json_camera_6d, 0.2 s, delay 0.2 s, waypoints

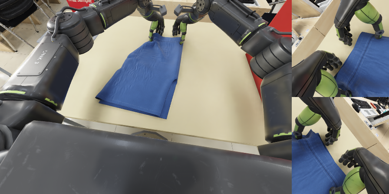R 174 -325 611, -2 50 87, -28 -83 48, 67, tips 15 6 124, 21 88 125, 4 88 125, -13 88 122, -28 91 109. L 56 -341 628, 0 51 86, -66 65 -39, 68, tips 15 -5 124, 21 -88 125, 4 -88 125, -12 -88 122, -28 -91 109. Base. Head 9 63. Camera 428, 0 -45 -89
{"right": {"position": [0.174, -0.325, 0.611], "rotation": [-0.961, 0.229, -0.153, -0.275, -0.835, 0.477], "gripper": 0.067, "thumb": [0.015, 0.006, 0.124], "index": [0.021, 0.088, 0.125], "middle": [0.004, 0.088, 0.125], "ring": [-0.013, 0.088, 0.122], "little": [-0.028, 0.091, 0.109]}, "left": {"position": [0.056, -0.341, 0.628], "rotation": [0.755, 0.563, -0.336, -0.656, 0.647, -0.388], "gripper": 0.068, "thumb": [0.015, -0.005, 0.124], "index": [0.021, -0.088, 0.125], "middle": [0.004, -0.088, 0.125], "ring": [-0.012, -0.088, 0.122], "little": [-0.028, -0.091, 0.109]}, "base": [0.000, 0.000, 0.000], "head": [0.149, 1.101]}

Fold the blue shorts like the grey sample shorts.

{"right": {"position": [0.174, -0.323, 0.614], "rotation": [-0.961, 0.229, -0.153, -0.275, -0.835, 0.477], "gripper": 0.067, "thumb": [0.015, 0.006, 0.124], "index": [0.021, 0.088, 0.125], "middle": [0.004, 0.088, 0.125], "ring": [-0.013, 0.089, 0.122], "little": [-0.028, 0.090, 0.109]}, "left": {"position": [0.057, -0.339, 0.631], "rotation": [0.759, 0.564, -0.326, -0.652, 0.656, -0.380], "gripper": 0.068, "thumb": [0.015, -0.006, 0.124], "index": [0.021, -0.088, 0.125], "middle": [0.004, -0.088, 0.125], "ring": [-0.012, -0.089, 0.122], "little": [-0.028, -0.091, 0.109]}, "base": [0.000, 0.000, 0.000], "head": [0.157, 1.096]}
